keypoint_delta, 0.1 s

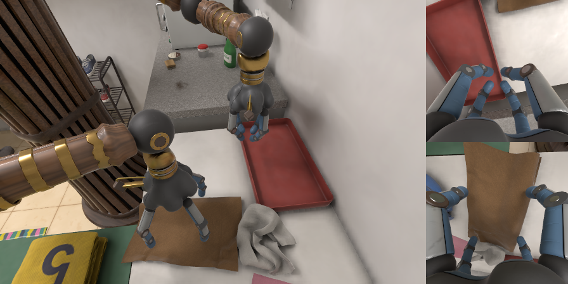R -120 526 218, 1 99 -14, 64 10 77, 165, tips 0 -92 179, 92 0 179, 0 92 179, -92 0 179. L 88 454 453, 1 100 -8, -82 -4 -58, 30, tips 0 25 179, 25 0 178, 0 -25 179, -24 0 178. Base. Camera 1419, -4 74 68, 100 5 0

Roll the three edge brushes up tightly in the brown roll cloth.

R502502497495499497503500502t500500500i500500500m500501500r500500500 L500500500497500498504500503t500500500i500500500m500500500r500500500 B500500500
